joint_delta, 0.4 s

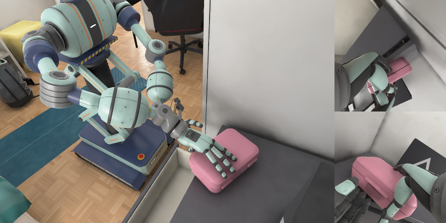R joints 92 31 -118 68 34 -32 90, 790 -232 761, 37 4 -93, 93 -9 36, 96, tips 15 -37 106, 25 130 110, -14 142 112, -43 131 106. L joints 62 -11 -95 46 -29 -49 -69, 724 -154 772, 84 -18 51, -49 15 86, 44, tips 15 -17 124, 21 -76 125, 4 -76 125, -12 -77 121. Torso joints 243. Camera 923 -616 1385, -43 57 -70, 85 51 -10

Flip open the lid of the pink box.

R504495488492548501476500t500500500i498497502m502494506r500493506 L500497500494499503502499t500500500i500500500m500500500r500500500
